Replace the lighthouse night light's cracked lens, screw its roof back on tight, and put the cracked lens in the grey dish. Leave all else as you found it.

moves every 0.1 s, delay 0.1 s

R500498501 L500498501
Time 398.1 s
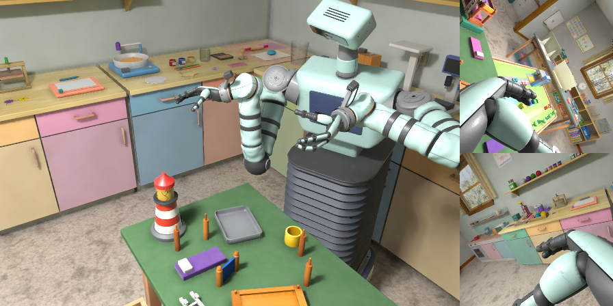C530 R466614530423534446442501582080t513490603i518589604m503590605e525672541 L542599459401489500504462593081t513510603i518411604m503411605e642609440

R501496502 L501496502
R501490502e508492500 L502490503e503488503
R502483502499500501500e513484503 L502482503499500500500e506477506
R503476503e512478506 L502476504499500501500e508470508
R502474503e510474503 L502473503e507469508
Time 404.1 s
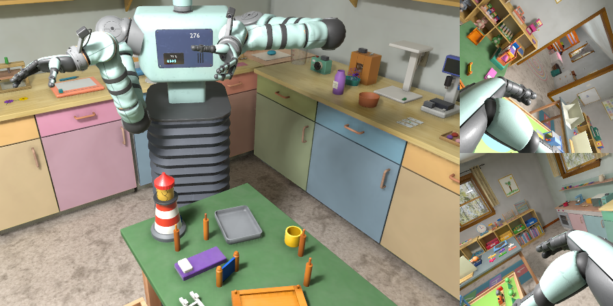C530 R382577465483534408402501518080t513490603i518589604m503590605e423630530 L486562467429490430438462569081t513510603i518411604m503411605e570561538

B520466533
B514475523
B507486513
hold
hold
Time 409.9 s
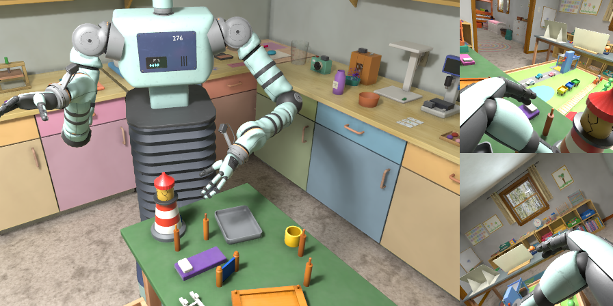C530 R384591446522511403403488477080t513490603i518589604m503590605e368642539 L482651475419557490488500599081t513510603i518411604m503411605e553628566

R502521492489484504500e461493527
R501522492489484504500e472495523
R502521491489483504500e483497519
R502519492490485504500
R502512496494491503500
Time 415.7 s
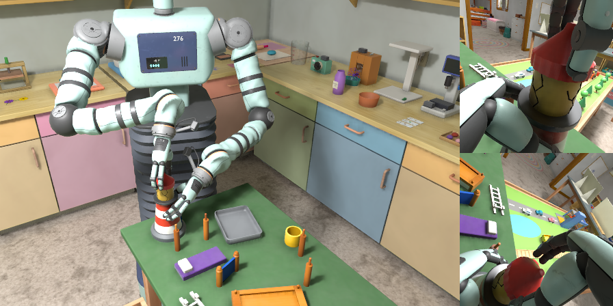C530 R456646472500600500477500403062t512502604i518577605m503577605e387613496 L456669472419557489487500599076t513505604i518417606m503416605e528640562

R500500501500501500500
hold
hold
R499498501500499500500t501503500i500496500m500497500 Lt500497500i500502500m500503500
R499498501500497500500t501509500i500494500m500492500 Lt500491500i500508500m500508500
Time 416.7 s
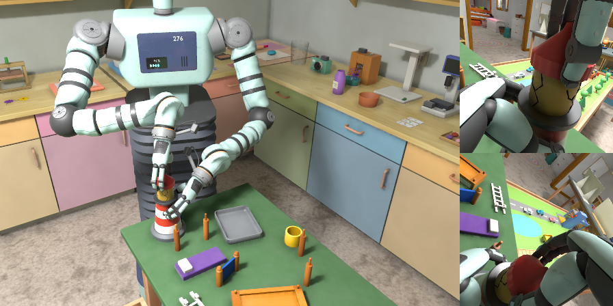C530 R456648471500600500480500402052t513505604i518571605m503570605e386613497 L456669472419557489487500599059t513497605i518426606m504425605e529640562

R500498501499496500500t503546485i499472494m501485497 Lt503457489i500527496m500515497
R500498500500494500500t503544485i499472493 Lm500515498
R500498500500493500500t503544484i499470492m501483496 Lt503456487i499530494m500519497
R499498500500490500500
R500499500500485500500t502541487i500473494m501484497
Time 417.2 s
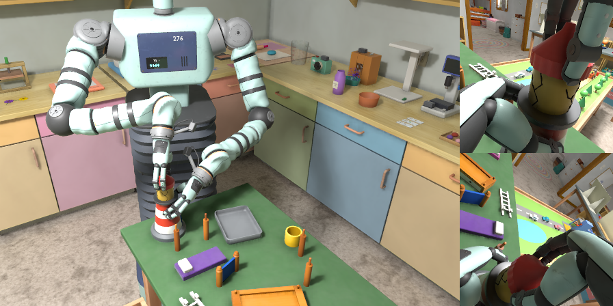C530 R456647472500600500489500401047t514509605i517569605m503569605e384612496 L456669472419557489487500599055t514493605i518427606m503425605e529640562

R500499500500471500500t500534491i500477496m502488498
R500499501500456500500t499527494i500483497m502491498 L501499500t502459488i499527495m500517497
R500499501500449500500t499519497i499489499m501493499 Lt501465492i499523497m500515498
R500499501500447499500t499514498i499492499m501494499 Lt500470494i499519498m500513499
R499499501500447499500t499512499i499493499m501495499 Lt500473495i500517498m501511498
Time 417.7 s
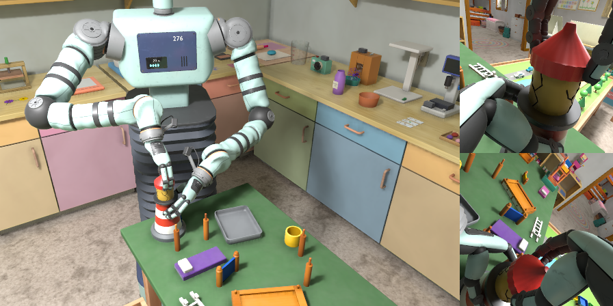C530 R456647472499600500549500413048t513508605i518569605m503570605e370606495 L456669472419557490487500599055t513494605i518427606m503425605e529640562

R499499502501448500500t500519498i499488499m501493499 Lt500471495i500518498
R499499502501448500500t501531494i499480497m501488498 Lt501467493i499520497m500513498
R500499501500448499500t504543486i499471493m501482496 Lt501460490i499524496m500515498
R500499501500449499500t504544484i499470492 Lt502458489i499525496
R500498501500448500500
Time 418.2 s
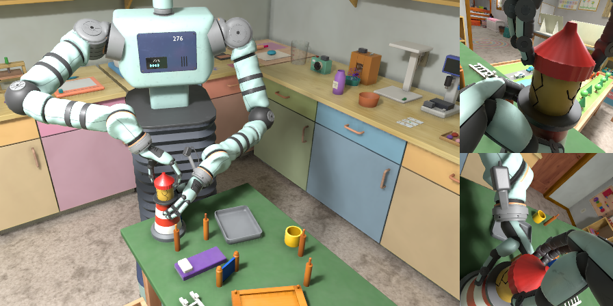C530 R455647472500600499600500503048t513509605i519569605m503570605e365594492 L456669472419557489487500599055t513495605i518428606m504426605e529640562

R500498501501447500500 Lt501460490
R500499501501448500500t503540487i498473494m501484496
R500498501500448500500t503533491i498478495m501487497 Lt501463492i499522497m500514498
R500498502499448501500t502525495i498483497m501490498 Lt501465492i499520497m500513498
R500498502499449501500t501517498i498488499m501492499 Lt500467493i499519497m500512498
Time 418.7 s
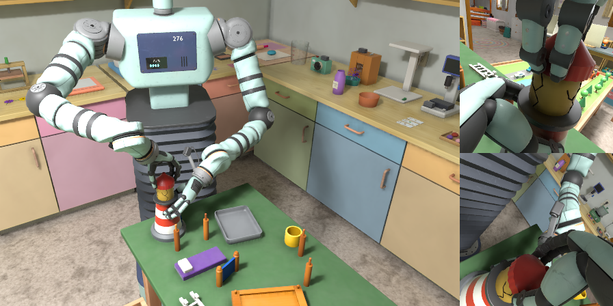C530 R455647472501600500553500585048t512509605i519569605m503570605e386594487 L456669472419557489487500599055t514495605i519428606m504426605e529640562

R500498501500449501500t501514498i499492499m501494499 Lt500468494i499518498
R500498501500448501500t501512499i499493500
R500498501499448501500t501519498i499489499m500492499 Lt500469495m500511499
R500498501499448501500t502532493i499481497m500488498 Li499517498
R500498501499452501500t503545485i499472493m501484496e525489504
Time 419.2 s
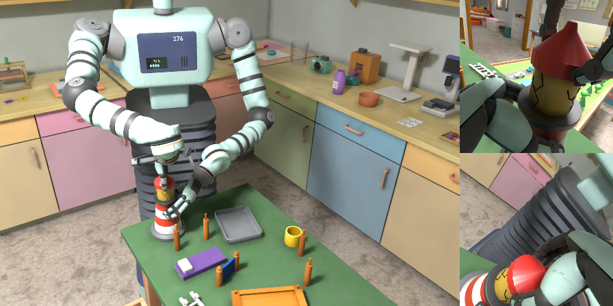C530 R455647472501600500460500591049t514507604i518569605m503569605e408589488 L456669472419557489487500599056t514495605i518428606m504426605e529640562

R500498501499470501500t503546484i499471493m501484496 Lt500466493i499520497m500513498
R499498501499489500500i499470492m501483496 L500498501t501461491i499523497m500514498
Rt502544484i499471492 Lt502456487i499527495m500516497
Rt501540488i500475494m501485497 Lt502455487m500517497
R499498501500501501500t500528494i500483497m501490498 Lt502456488m500516497
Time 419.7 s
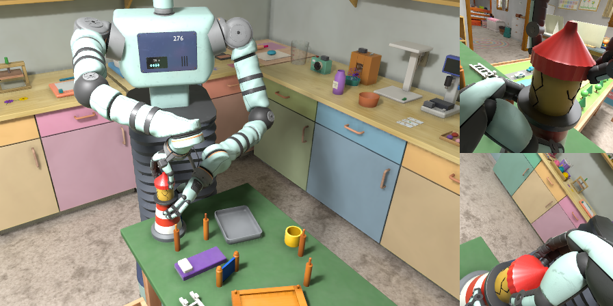C530 R455647472501600500429501571047t514508605i517568605m503569605e411587488 L456669472419557489487500599055t514495605i519428606m504426605e528640562

R499499501500503501500t500510499i500494499m501496499 Lt501459489i498525496
R499499501500506500500t501500500i499500500m500501500 Lt501463492i498522497m500514498
R499498501500510500500t501499500i499501500m500501500 Lt500467494i499519498m500512499
R499498501500515500500t501499500i499502500m500502500 Lt500470495i500517498m501511499
R500499502499530500500t501499500i499502500m500502500 Lt500472496i500516499
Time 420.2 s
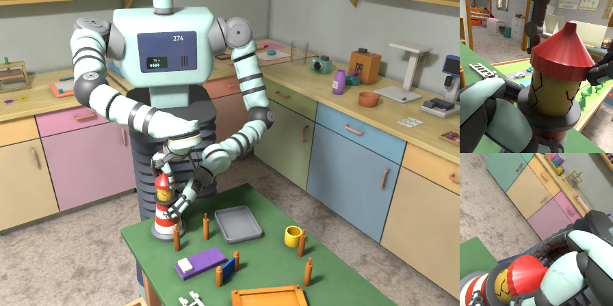C530 R455647472500600500436500577052t513505604i518570605m503570606e411587488 L456669472419557489487500599055t513495605i518428606m503426605e529640562

R500499502499545500500t501495500i499506500m500505500 Lt500473496
R499498501500552499500t501493500i500508500m500507500 Lt501469495i499518498
R499498501500554499500t500496500i501505500m501505500e459506496 Lt502458489i499526495m500516497
R499499502501554499500t499500500i501501500m501502500 Lt503455487i499528494m500517497
R500499502501553499500t499502500 Lt503454485i499530493m500519496
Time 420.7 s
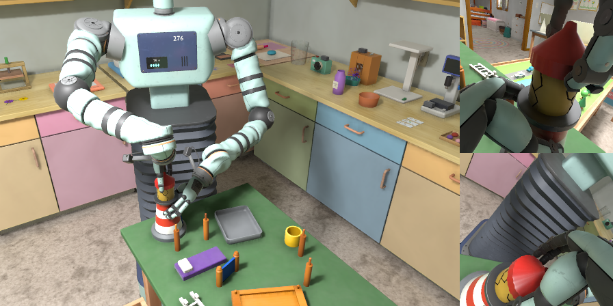C530 R455647472500600499520501598066t514499604i518578605m503577606e391590486 L457669472419557489487500599055t513495605i518428606m504426605e529640562

R500498501500553500500t499502500i500499500
R500498501500554500500e455500507 Lt503456487i499528494m500518497
R500499501500554499500t500501500 Lt502460489i499525495m500516497
R500499501500553499500t500501500 Lt501467493i499520497m500513498
R500499501500552499500 Lt500475496i499515498m500511499
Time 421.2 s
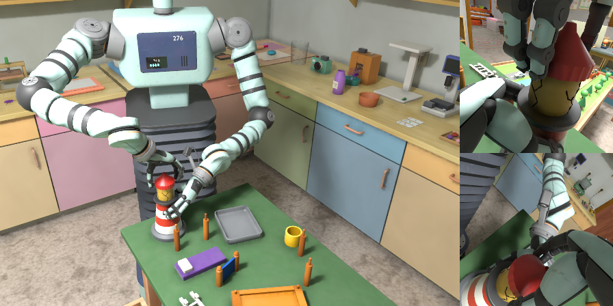C530 R455647472498600499594502535063t513501604i518577605m504577606e368589490 L456669472419557489487500599055t513494605i518428606m504426605e529640562

R501498501499551499500 Lt500481498i499510499m500508499
R501498502500550499500 Lt500485499i499508500m500507500
R501498502500550499500 Lt500480498i499511499m501509499
R501498500499551499500 Lt501470495i499518498m501513498
R501498499499553499500 Lt503457489i499527495m500518497
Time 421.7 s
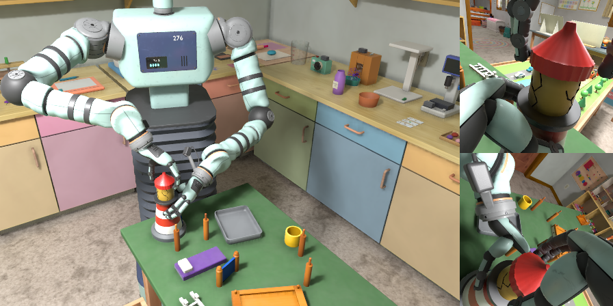C530 R455647472499600501582501443063t513502604i518577605m504577606e365590491 L456669472419557489487500599056t513495604i517427605m504426605e529640562

R501498500499554500500 Lt503454486i499530494m500519497
R501498500499554501500 Lt503453485
R501498500499554501500 Lm501519496
R500498500499552501500e545507496 Lt503456487i500528494m501518496
R500498501499535501500 Lt502461491i500524496m501515498
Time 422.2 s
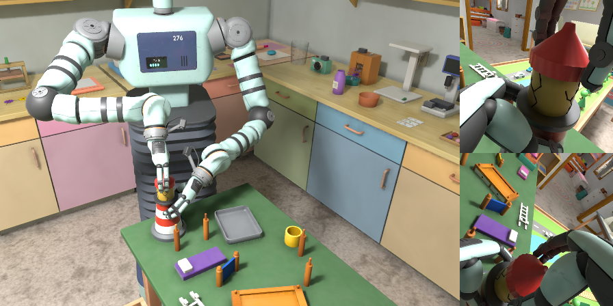C530 R456647472501600501496501400063t513502604i518577605m504577606e384599490 L456669472419557489487500599055t513494604i517428605m504426605e529640562

Lt501469494i500519497m500513498
R499499501500503501500 Lt500477497i500513499m500510499
R499499501 Lt499483499i499509500m500508500
Lt499485500i499508500m500507500
Rt500502500i500498500m500499500 Lt500480498i499511499m500509499
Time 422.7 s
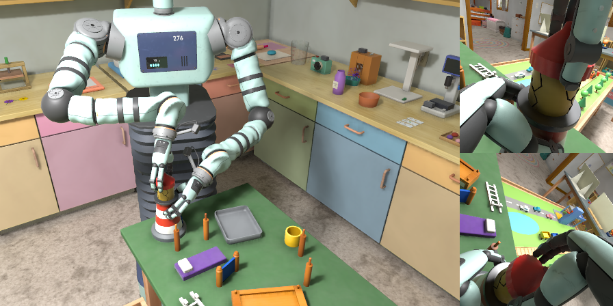C530 R456647472500600500474500403063t513502604i518577605m504577606e387599489 L456669472419557489487500599056t513496604i518428605m504426605e529640562

R500498501500497500500t500508500i500493500m500493500 Lt501467494i500520498m500513498
R500499501500494500500m500492500 Lt503453486i500529494m500519496
R500499502500491500500t500510500i500494500m500497499 Lt503453485i499530493
R500498501500487500500t501523497i500487499m500495499 L500499501
R500499501500474500500t502538491i499477496m500490498
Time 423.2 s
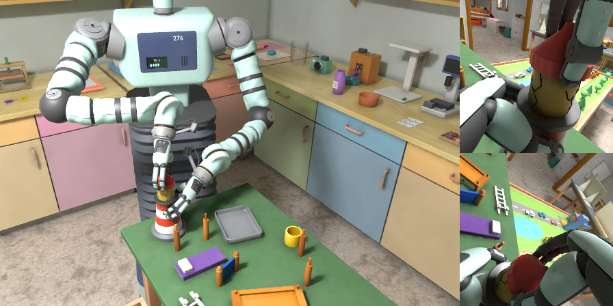C530 R456647472500600500487500401050t514508604i518571605m504571605e384599490 L456669472419557489487500599055t513494605i517428605m503426605e529640562

R500499501500458500500t503542487i499473494m500488497 Lt503456486i500528494
R499499501500448500500t503543485i499469492m500485497 Lt502462491i500524496m501515498
R499499501500446500500t503544484i500468492m501483496 Lt500470495i500518498m501513499
R500499501500446499500 Lt499478497i499513499m501510499
R500499501501446499500t502541486i500471493m501485497 Lt499484498i499509499m500508499
